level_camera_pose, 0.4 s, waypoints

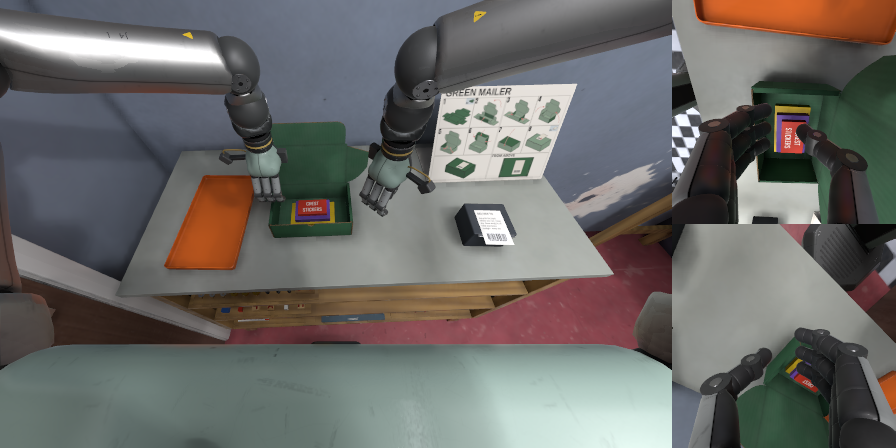R 112 444 357, 0 100 0, -71 0 -71, 26, tips 0 -23 145, 23 21 146, 0 21 146, -23 21 147. L -168 482 421, -1 100 0, -1 0 100, 28, tips 0 24 145, 23 -23 147, 0 -22 146, -23 -23 146. Base. Head 0 57. Camera 1464, 0 84 54, 100 0 0
R528611339500600500429500429026t500500500i500500500m500500500r500500500 L458620355499600500499500600028t500500500i500500500m500500500r500500500 B500500500 E500500

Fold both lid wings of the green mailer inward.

R527611339500600500429501429026i500499500m500498500 L457621355499600500499500600028i500500499 B503583466
